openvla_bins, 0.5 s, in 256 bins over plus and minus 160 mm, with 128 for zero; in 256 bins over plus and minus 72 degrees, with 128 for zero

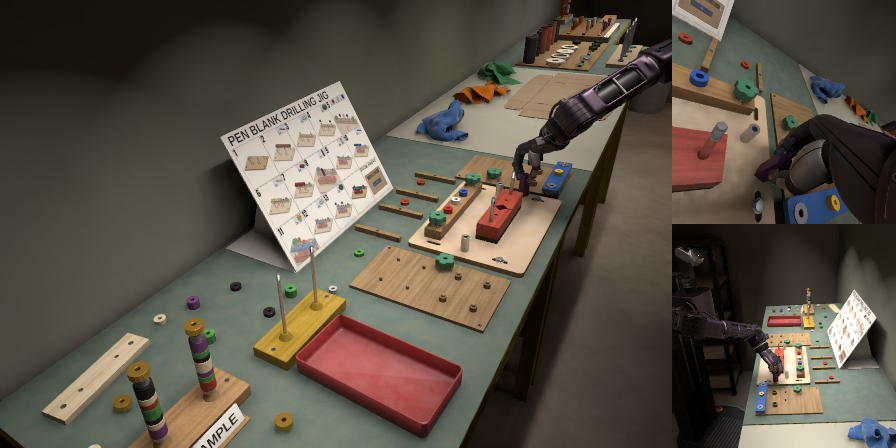R 447 -109 1212, 5 86 51, -38 -45 81, 13, tips 12 27 104, 19 53 105, 5 53 105, -8 35 47, -18 35 43. Base. Camera 588, -5 -86 -51

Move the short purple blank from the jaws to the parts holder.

128 129 128 128 128 128 0 128 119 131 128 131 129 128 132 130 128 128 128 128 128 128 128 128 128
